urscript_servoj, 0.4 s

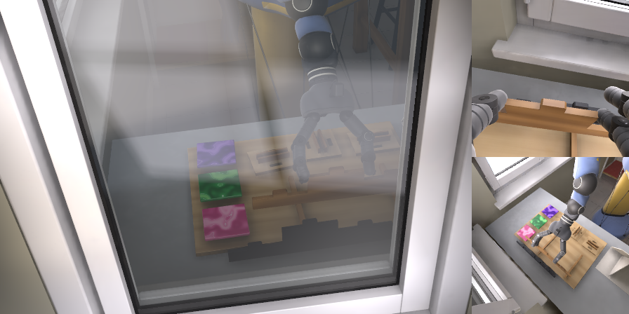R joints -29 130 -3 102 -27 -20 -119, 843 -776 171, 64 -42 -65, -49 -87 9, 114, tips 0 -65 180, 15 74 178, -15 69 179. Torso joints 567. Base. Camera 1499 -1491 957, -65 46 -61, 63 77 -9
servoj([-0.4994, 2.2714, -0.0493, 1.7726, -0.4728, -0.3427, -2.0853])
rq_move(65)
set_thumb([0.000, -0.065, 0.180])
set_index([0.015, 0.074, 0.178])
set_middle([-0.015, 0.069, 0.179])
set_torso([0.567])
set_base([0.000, 0.000, 0.0000])

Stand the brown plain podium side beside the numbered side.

servoj([-0.5379, 2.2528, -0.0492, 1.5716, -0.4101, -0.1907, -2.1744])
rq_move(90)
set_thumb([0.000, -0.060, 0.180])
set_middle([-0.015, 0.062, 0.180])
set_base([0.000, 0.000, 0.0003])
